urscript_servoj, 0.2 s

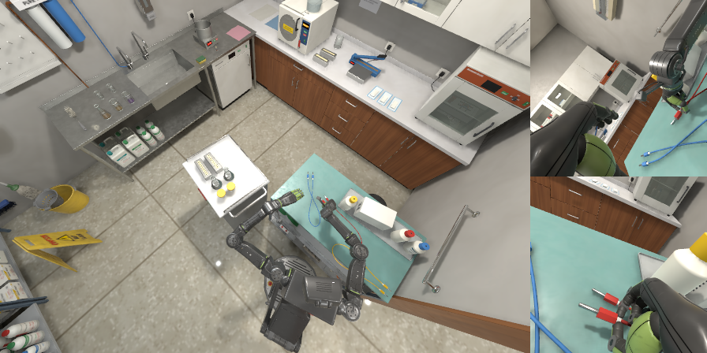R joints 95 -3 -93 61 -124 82 -76, 627 70 30, 14 20 -97, 85 -53 2, 0, tips 18 35 106, 20 53 107, 6 44 69, -9 40 62, -21 40 55. L joints 112 83 -87 111 108 -40 -23, 498 300 229, 59 -19 -78, -52 65 -55, 96, tips 15 12 123, 21 -106 124, 4 -106 125, -13 -107 122, -28 -104 102. Torso joints 294. Base. Camera 41 308 1513, 37 17 -91, 43 -90 1
servoj([1.6521, -0.0542, -1.6217, 1.0649, -2.1640, 1.4349, -1.3324]) # right
rq_move(255) # right
set_thumb([0.018, 0.035, 0.106]) # right
set_index([0.020, 0.053, 0.107]) # right
set_middle([0.006, 0.044, 0.069]) # right
set_ring([-0.009, 0.040, 0.062]) # right
set_little([-0.021, 0.040, 0.055]) # right
servoj([1.9614, 1.4513, -1.5193, 1.9370, 1.8881, -0.6902, -0.4101]) # left
rq_move(0) # left
set_thumb([0.015, 0.012, 0.123]) # left
set_index([0.021, -0.106, 0.124]) # left
set_middle([0.004, -0.106, 0.125]) # left
set_ring([-0.013, -0.107, 0.122]) # left
set_little([-0.028, -0.104, 0.102]) # left
set_torso([0.294])
set_base([0.000, 0.000, 0.0000])

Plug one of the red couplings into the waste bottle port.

servoj([1.7381, -0.0535, -1.6291, 1.1149, -2.1382, 1.5143, -1.4118]) # right
set_thumb([0.018, 0.041, 0.103]) # right
set_index([0.020, 0.048, 0.105]) # right
set_middle([0.006, 0.044, 0.066]) # right
set_ring([-0.009, 0.040, 0.060]) # right
set_little([-0.021, 0.040, 0.053]) # right
